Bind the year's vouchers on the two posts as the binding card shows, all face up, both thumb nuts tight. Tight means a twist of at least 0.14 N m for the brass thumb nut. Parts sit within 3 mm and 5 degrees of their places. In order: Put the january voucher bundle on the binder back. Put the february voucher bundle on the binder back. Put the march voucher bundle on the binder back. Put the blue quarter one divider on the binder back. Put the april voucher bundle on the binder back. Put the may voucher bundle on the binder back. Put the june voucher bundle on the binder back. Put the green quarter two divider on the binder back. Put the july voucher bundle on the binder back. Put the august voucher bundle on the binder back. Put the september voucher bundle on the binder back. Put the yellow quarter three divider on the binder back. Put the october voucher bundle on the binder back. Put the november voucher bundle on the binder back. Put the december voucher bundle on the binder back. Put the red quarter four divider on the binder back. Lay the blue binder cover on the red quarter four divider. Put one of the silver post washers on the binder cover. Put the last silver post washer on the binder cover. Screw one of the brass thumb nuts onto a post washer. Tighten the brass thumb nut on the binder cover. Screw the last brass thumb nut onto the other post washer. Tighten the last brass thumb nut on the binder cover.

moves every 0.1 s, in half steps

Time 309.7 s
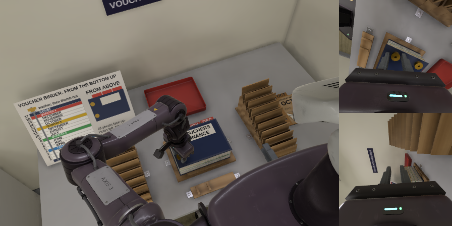C555 R566720363467500594506600502025e643671278 L490730361500600501429499570033e439634314

L500500498500388500500e500500500
L500500498502390500500e502502502
L500498498502392498483e500500500
L500498498500426498500
L500500498500472500500
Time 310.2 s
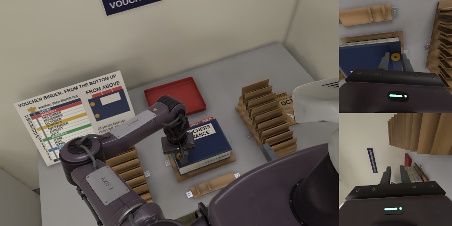C555 R566720363467500594506600502025e643671278 L490730361500600501401500483033e439635314

hold
L502498498
hold
L502498498500504500500
L502498498500538500504
L502498498500582500500e503478510
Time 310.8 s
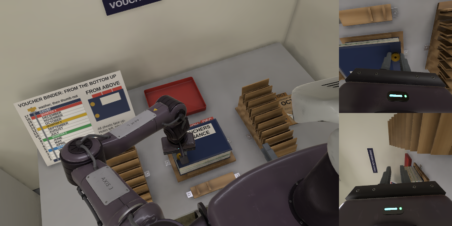C555 R566720363467500594506600502025e643671278 L490730361500600501400500493023e439634314

L502498498500606500500
L502498498500610500500
L502498498500610500500e507474512
L502498498500612502500
L502498498500612502500
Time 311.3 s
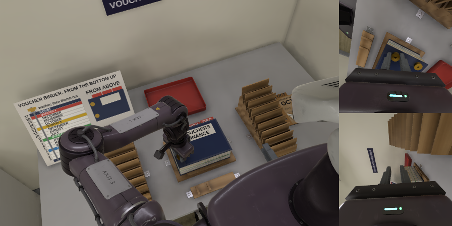C555 R566720363467500594506600502025e643671278 L490730361500600501443499582023e440627317

L502498498500612502500e511472513
L502498498500610500500
L502498498500610500500e513468513
L502498498500610502500
L502498498500612502500
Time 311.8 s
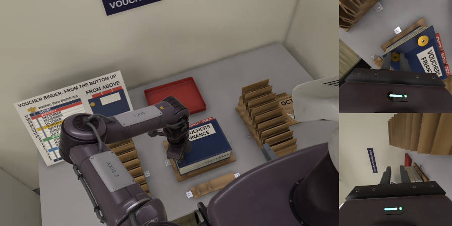C555 R566720363467500594506600502025e643671278 L490730361500600501543499590023e443619320

L502498498500612500500e517468513
L502498498500612500500
L502498498500612502500e510482507
L502498498500610500500e502494502
L502498498500610500500e502496502
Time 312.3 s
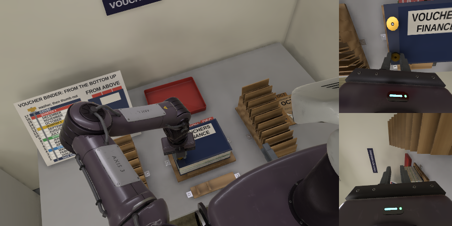C555 R566720363467500594506600502025e643671278 L490730361500600501600500506023e446613323

L502498498500610502500e502502502
L502498498500612502500e502498502
L502498498500610500500e500498500
L502498498500610500500e500504500
L502498498500612502500e502504502
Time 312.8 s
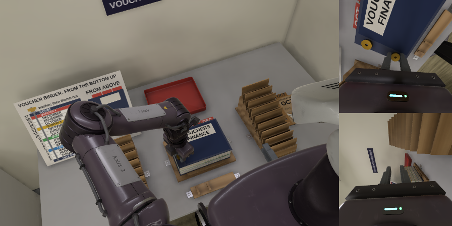C555 R566720363467500594506600502025e643671278 L490730361500600501555501416023e446613323

L502498498500612502500e502502502
L502498498500610500500e500500500
L502498498500610500500e506494504
L502498498500608502500
L502498498500574500500
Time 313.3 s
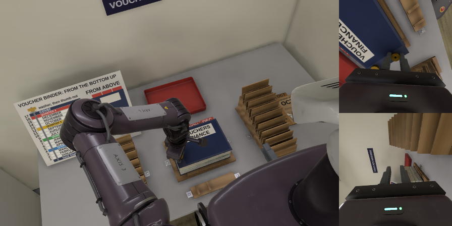C555 R566720363467500594506600502025e643671278 L490730361500600501455501411023e448611324

hold
L502498498500504500500
hold
L502498498500500500514
L502498498500500500510
hold
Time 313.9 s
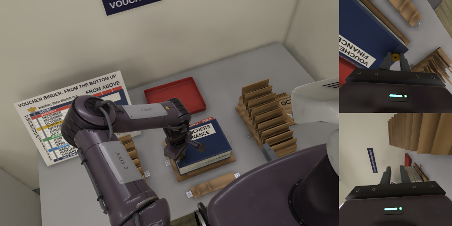C555 R566720363467500594506600502025e643671278 L490730361500600501443501418023e449610324

hold
hold
hold
L498498498500496500500
L498498498500462500500
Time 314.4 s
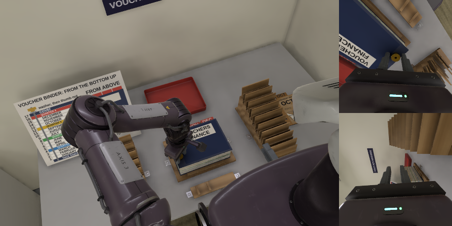C555 R566720363467500594506600502025e643671278 L491730361500600501448501415033e449610324

L498500498500418500500
L498500498500394500500
L498498498502388500500
L500498498502388500500
L500500498500390498500
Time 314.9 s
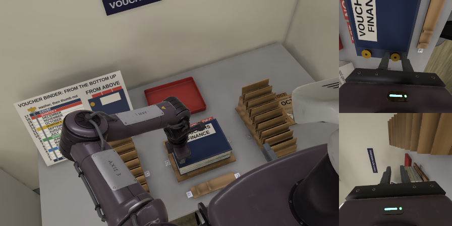C555 R566720363467500594506600502025e643671278 L490730361500600501544501410033e444618321

L500500498500390498500
L500500498500390500500
L500500498500390500500
L500498498502390500500e493526490
L500498498502388500500
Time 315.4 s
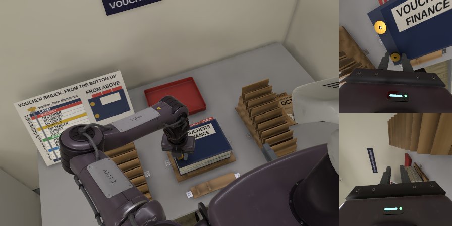C555 R566720363467500594506600502025e643671278 L490730361500600501600500493033e441627317

L500498498500388500500
L500500498500388500500
L500500498500390500500e497522492
L500500498500390500500
L500498498500390500500
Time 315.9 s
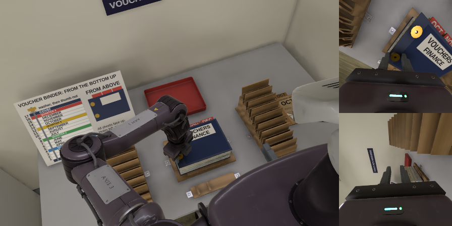C555 R566720363467500594506600502025e643671278 L490730361500600500554500584033e440634315

L500500498502390500500e500504498
L500500498502390500500
L502498498500388498500e502500502
L500500496500388498500e502502502
L500496500500390500500e502494504
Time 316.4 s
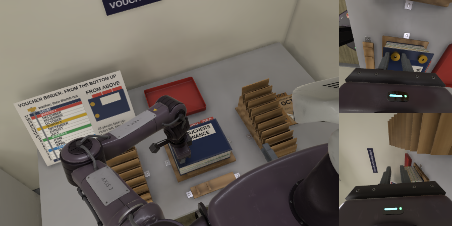C555 R566720363467500594506600502025e643671278 L490730361500600501454499589033e439635314

L500498496500390500500e502500502
L500498498500388500500e500496502
L500500496500388498500e500502500
L500498500502390500500e500500500
L500500498500392500483e502500502
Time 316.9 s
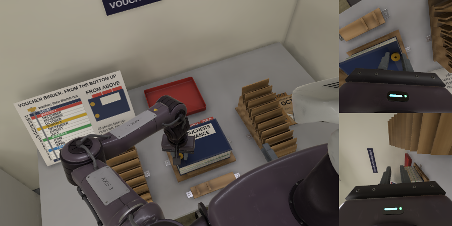C555 R566720363467500594506600502025e643671278 L490730361500600501400500504033e439635314

L500500498500428500500
L500498498500472500500
hold
hold
hold
L500498498500502500500
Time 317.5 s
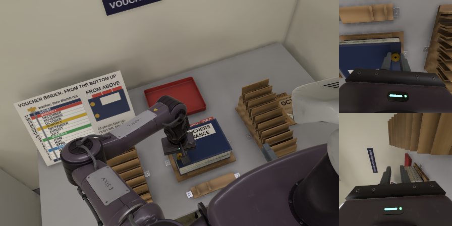C555 R566720363467500594506600502025e643671278 L490730361500600501402500482023e439635314

L500498498500538500504
L500498498500582500500
L500498498500606500500e503474510
L502498498500610500500
L502498498500610500500
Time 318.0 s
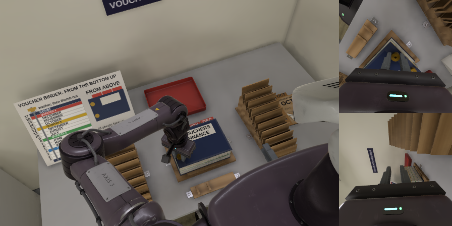C555 R566720363467500594506600502025e643671278 L490730361500600501420500560023e440631316

L502498498500612500500e507468514
L502498498500612502500
L502498498500610502500
L502498498500610500500
L502498498500612500500e513470513
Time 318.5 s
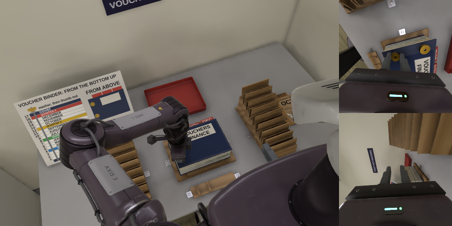C555 R566720363467500594506600502025e643671278 L490730361500600501513499599023e441623319

L502498498500612502500
L502498498500610502500
L502498498500610502500e519468515
L502498498500612500500
L502498498500612500500e510482507
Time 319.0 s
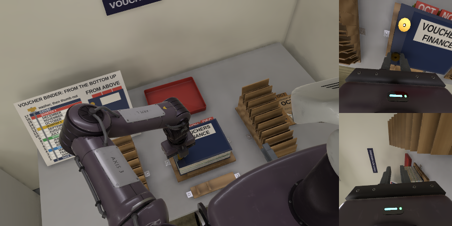C555 R566720363467500594506600502025e643671278 L490730361500600501593499537023e446614322

L502498498500610502500
L502498498500610502500e508496505
L502498498500610502500e496508498
L502498498500610500500e500504500
L500498498500612500500e500500500
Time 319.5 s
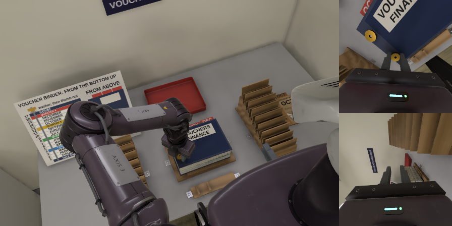C555 R566720363467500594506600502025e643671278 L490730361500600501578500438023e447613323

L502498498500612502500e502500502
L502498498500610502500e502500502
L502498498500610502500e502502502
L502498498500612500500e500506500
L502498498500612500500
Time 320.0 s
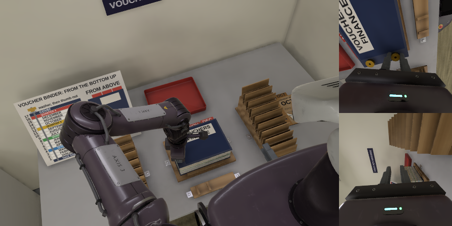C555 R566720363467500594506600502025e643671278 L490730361500600501484501401023e447613323

L502498498500608500500e512482507
L500498498500572500500
L500498498500528500500
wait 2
L500498498500500500515
L500498498500500500510
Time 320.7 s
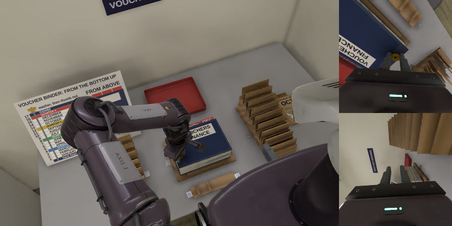C555 R566720363467500594506600502025e643671278 L490730361500600501444501417023e448610324

hold
hold
L500498498
hold
L500500498500482500500
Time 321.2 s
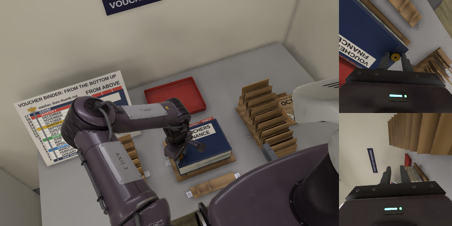C555 R566720363467500594506600502025e643671278 L490730361500600501444501417033e448610324

L500500498500440500500
L500500498500404500500
L498498498500390500500
L498498498500388500500
L498498498502388500500
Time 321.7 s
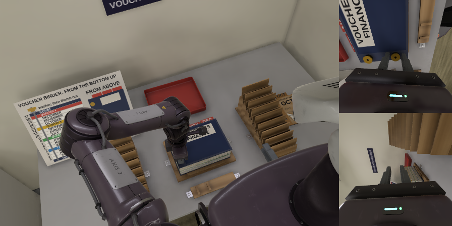C555 R566720363467500594506600502025e643671278 L490730361500600500524500403033e444618321

L500500498502390500500
L502500496500390500500
L500500498500390500500
L500498498500388500500e493526490
L500498498500388500500
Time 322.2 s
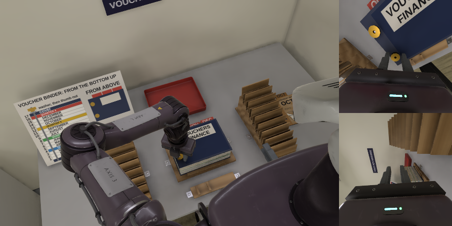C555 R566720363467500594506600502025e643671278 L490730361500600500596500473033e441626318

L500500498502390500500
L500500498502390500500
L500498498500388498500e497522492
L500498498500390498500
L500500498500390500500
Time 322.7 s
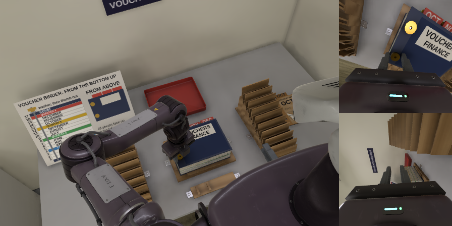C555 R566720363467500594506600502025e643671278 L490730361501600501571499571033e439633315

L500500496500390500500e502512498
L500498498500390500500e502502502
L500498500500390500500e502498504
L500500498500388500500e502500502
L500498498502388500500e500504498
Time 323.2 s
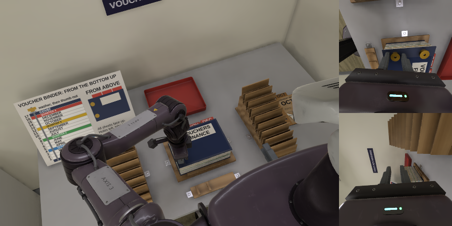C555 R566720363467500594506600502025e643671278 L490730361500600501474499596033e439635314

L500498498500390500500e500500500
L500500496500390500500e502500502
L500498498500390500500e502500502
L500498498500388498500e500500500
L500498500502388498500e500496502
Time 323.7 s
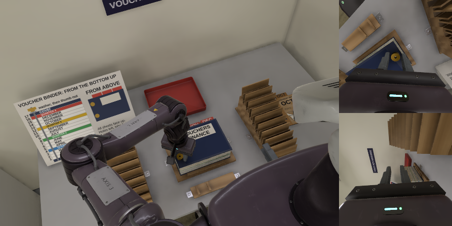C555 R566720363467500594506600502025e643671278 L490730361500600500403500524033e439635314

L500500498502406500483
L500500496500450500500
hold
hold
hold
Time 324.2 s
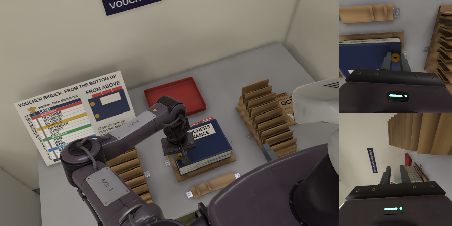C555 R566720363467500594506600502025e643671278 L490730361500600501402500481024e439636314

hold
L500498498500518500500
L500498498500560500504
L500498498500596500500e505476512
L500498498500610502500
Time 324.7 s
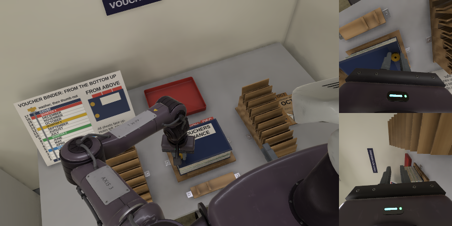C555 R566720363467500594506600502025e643671278 L490730361500600501402500522023e439633315

L500498498500612502500
L502498498500610500500e507472514
L502498498500610502500
L502498498500612502500
L502498498500612502500e511470513
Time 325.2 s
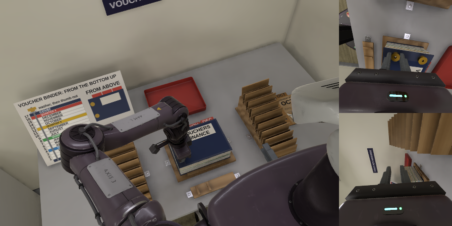C555 R566720363467500594506600502025e643671278 L490730361500600501471499596023e441626318

L502498498500612500500
L502498498500612500500
L502498498500612502500e517468515
L502498498500610502500
L502498498500610500500
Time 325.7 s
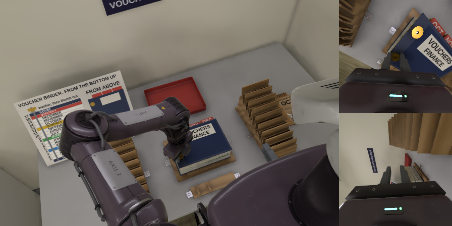C555 R566720363467500594506600502025e643671278 L490730361500600501569500572023e444617321

L502498498500610500500
L502498498500612502500e513480509
L502498498500612502500e504492504
L502498498500610500500e506498504
L500498498500610500500e500500500
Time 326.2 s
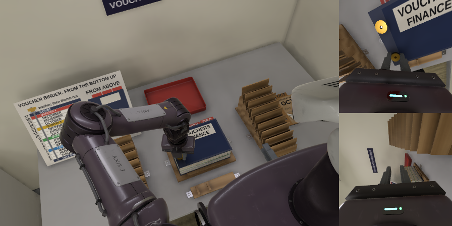C555 R566720363467500594506600502025e643671278 L490730361500600501597500475023e447613323

L500498498500612502500e502500502
L500498498500610502500e502498502
L500498498500610502500e500506500
L500498498500612502500e496506498
L500498498500612500500
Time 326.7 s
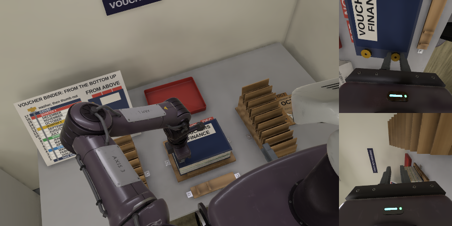C555 R566720363467500594506600502025e643671278 L490730361500600501526501403023e446614323

L500498498500610500500e506498504
L500498498500610502500
L500498498500594502500
L500498498500550500500
L500498498500514500500
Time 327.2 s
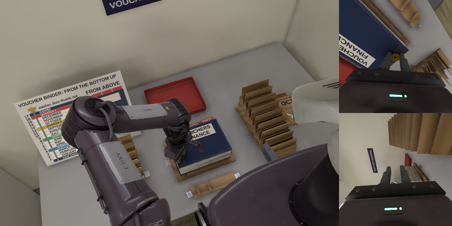C555 R566720363467500594506600502025e643671278 L490730361500600501444501417023e449610324

hold
hold
L500498498500500500514
L500498498500500500510
hold
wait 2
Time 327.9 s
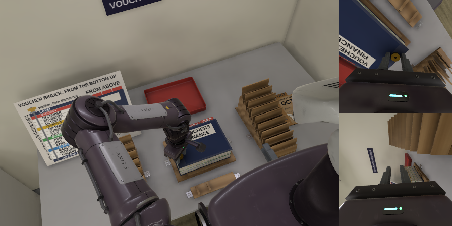C555 R566720363467500594506600502025e643671278 L490730361500600501444501417033e449610324

hold
L500500498500482500500
L500500498500436500500
L500498498500400500500
L498498498502388500500
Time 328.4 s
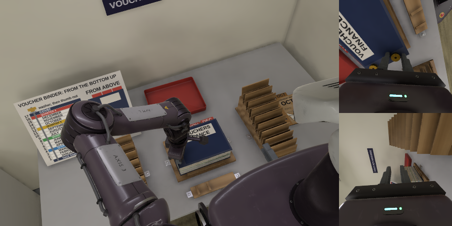C555 R566720363467500594506600502025e643671278 L491730361500600500483500401033e446614323

L498500498502386500500
L500500498500386500500
L500498498500386500500
L500498498500386500500
L500500496502386498500
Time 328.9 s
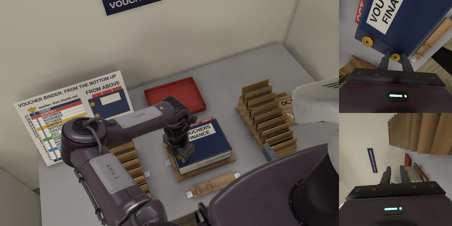C555 R566720363467500594506600502025e643671278 L490730361500600500579500439033e442623319

L500500498502386500500
L500500498500386500500
L500498498500386500500
L500498498500386500500e495522490
L500500498502386500500
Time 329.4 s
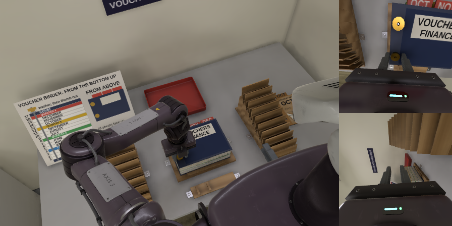C555 R566720363467500594506600502025e643671278 L490730361500600501591500542033e440631316

L500500498502386500500
L500500498500386498500e499522492
L500498498500386498500e502506500
L500498498500386500500e502500502
L502498498500404500483e502490506
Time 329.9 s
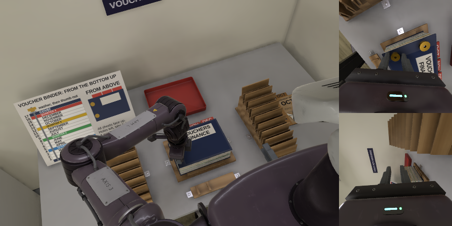C555 R566720363467500594506600502025e643671278 L490730361500600501504499600033e439635314

L500500498500448500500
hold
L500498498
hold
hold
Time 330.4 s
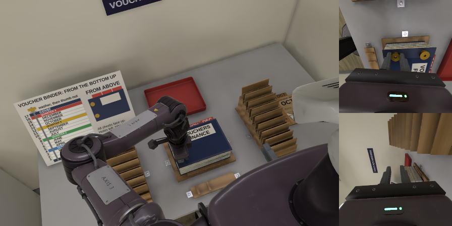C555 R566720363467500594506600502025e643671278 L490730361500600501481499598023e440634315

L500498498500516500500
L500498498500560500500
L500498498500596500504
L500498498500608500500e505472512
L500498498500610500500
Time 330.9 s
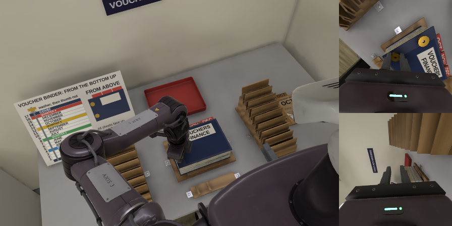C555 R566720363467500594506600502025e643671278 L490730361500600501541499591023e440630316

L500498498500612502500
L500498498500610502500
L500498498500610500500e511470513
L500498498500610500500
L500498498500610502500
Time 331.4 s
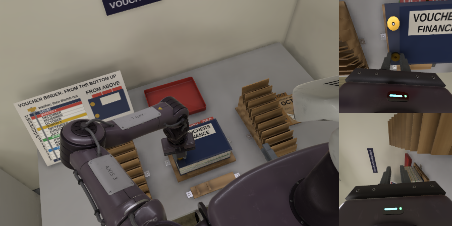C555 R566720363467500594506600502025e643671278 L490730361500600501600500509023e442623319

L500498498500610502500e517468517
L500498498500610502500
L502498498500610502500
L502498498500610502500
L500498498500602500500e510480507
